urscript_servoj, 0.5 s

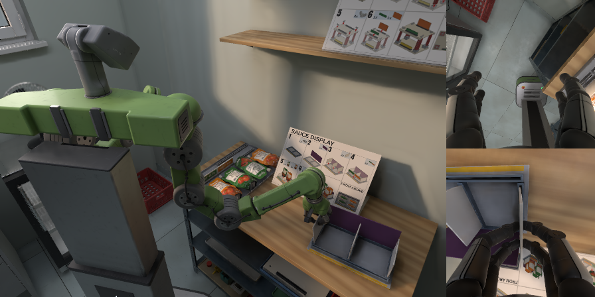R joints 74 -1 34 87 145 126 -4, 252 -647 96, 25 -25 -94, 38 91 -14, 0, tips 18 -6 145, 18 7 145, -18 7 147, -18 -6 146. L joints -3 21 66 21 127 139 -141, 612 172 186, 0 0 -100, 0 -100 0, 126, tips 18 74 147, 18 -74 147, -18 -74 147, -18 74 147. Torso joints 738. Base. Camera -556 -487 931, 81 21 -54, 22 -97 -5
servoj([1.2969, -0.0187, 0.5847, 1.5202, 2.5374, 2.2053, -0.0712]) # right
rq_move(255) # right
set_thumb([0.018, -0.006, 0.145]) # right
set_index([0.018, 0.007, 0.145]) # right
set_middle([-0.018, 0.007, 0.147]) # right
set_ring([-0.018, -0.006, 0.146]) # right
servoj([-0.0460, 0.3647, 1.1588, 0.3719, 2.2091, 2.4313, -2.4573]) # left
rq_move(0) # left
set_thumb([0.018, 0.074, 0.147]) # left
set_index([0.018, -0.074, 0.147]) # left
set_middle([-0.018, -0.074, 0.147]) # left
set_ring([-0.018, 0.074, 0.147]) # left
set_torso([0.738])
set_base([0.000, 0.000, 0.0000])

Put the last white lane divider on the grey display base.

servoj([1.3384, 0.0074, 0.5890, 1.4668, 2.5511, 2.2672, -0.1223]) # right
set_thumb([0.018, 0.017, 0.131]) # right
set_index([0.018, -0.025, 0.125]) # right
set_middle([-0.018, -0.029, 0.122]) # right
set_ring([-0.018, 0.028, 0.122]) # right
set_base([0.000, 0.000, -0.0004])
